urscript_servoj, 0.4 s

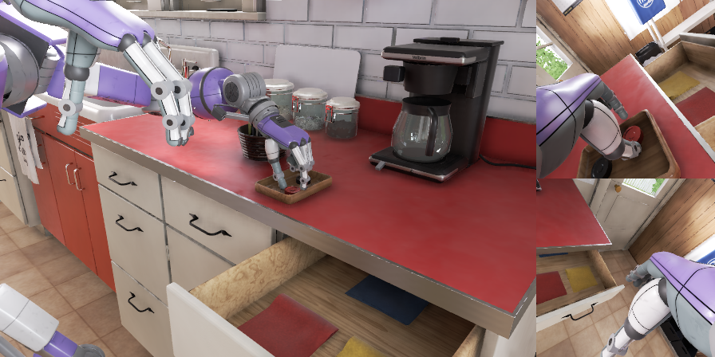R joints 147 74 -76 131 -91 100 -117, 401 -263 1155, 0 0 -100, 99 -15 0, 96, tips 15 -12 123, 21 106 124, 4 106 125, -13 107 122. L joints 88 47 -57 101 70 -50 1, 591 100 939, 18 -19 -96, -68 69 -26, 25, tips 15 -19 125, 15 -74 125, 6 -44 74, -10 -41 66. Torso joints 395. Camera 534 -654 1260, 1 92 -38, 100 -1 0
servoj([2.5738, 1.2959, -1.3280, 2.2856, -1.5836, 1.7503, -2.0359]) # right
rq_move(0) # right
set_thumb([0.015, -0.012, 0.123]) # right
set_index([0.021, 0.106, 0.124]) # right
set_middle([0.004, 0.106, 0.125]) # right
set_ring([-0.013, 0.107, 0.122]) # right
servoj([1.5282, 0.8167, -0.9970, 1.7606, 1.2246, -0.8692, 0.0141]) # left
rq_move(190) # left
set_thumb([0.015, -0.019, 0.125]) # left
set_index([0.015, -0.074, 0.125]) # left
set_middle([0.006, -0.044, 0.074]) # left
set_ring([-0.010, -0.041, 0.066]) # left
set_torso([0.395])

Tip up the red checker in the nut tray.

servoj([1.6497, 0.6979, -1.0624, 1.6252, 1.2444, -1.0932, 0.0202]) # left
rq_move(189) # left
set_thumb([0.015, -0.019, 0.124]) # left
set_index([0.015, -0.075, 0.125]) # left
